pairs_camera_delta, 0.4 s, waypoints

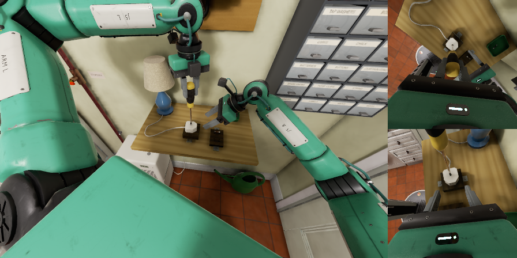R 57 -37 540, -68 39 62, 18 -74 65, 63. L -12 -127 451, 0 66 75, 92 -30 26, 28. Camera 1331, 0 -67 -75

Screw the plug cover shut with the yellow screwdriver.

R: position x=+0 y=+0 z=+1 | L: position x=-2 y=+2 z=+3 rotation rx=+0.1 ry=+32.0 rz=+36.3 grip=-28
